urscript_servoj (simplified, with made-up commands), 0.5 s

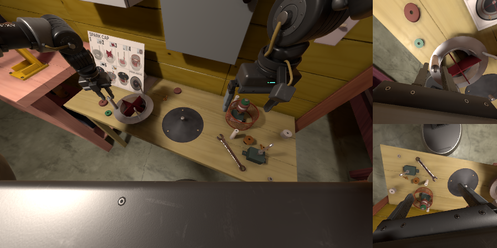R joints 130 29 -91 138 -75 37 -157, 348 -170 345, 0 0 -100, 0 100 0, 110. L joints 110 42 -127 86 -68 17 -32, 568 404 154, 0 0 -100, 26 -96 0, 32. Torso joints 700. Base. Camera 119 1 621, 52 0 -85, 0 -100 0
right: servoj([2.2669, 0.5142, -1.5919, 2.4018, -1.3027, 0.6392, -2.7417])
right: rq_move(0)
left: servoj([1.9278, 0.7245, -2.2189, 1.4980, -1.1838, 0.2947, -0.5612])
left: rq_move(181)
set_torso([0.700])
set_base([0.000, 0.000, 0.0000])

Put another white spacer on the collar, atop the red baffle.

left: servoj([2.0297, 0.6947, -2.1467, 1.6665, -1.2458, 0.2802, -0.5370])
set_base([0.000, 0.000, -0.0001])
